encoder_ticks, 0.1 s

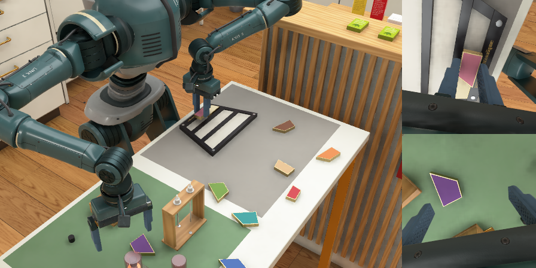R joints 97 89 -109 106 -94 79 -136, 362 -471 61, 0 -1 -100, -44 -90 1, 110. L joints 97 16 -116 139 76 -70 32, 215 56 43, 1 0 -100, -100 3 -1, 26. Torso joints 437. Base. Camera 917 -964 911, -45 65 -61, 82 57 0
3153,3058,810,3255,983,2946,496,110,3157,2232,728,3632,2910,1257,2417,26,437,0,0,2048

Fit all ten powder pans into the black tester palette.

3136,3043,801,3241,980,2919,504,110,3146,2227,718,3625,2894,1260,2420,18,437,0,0,2048
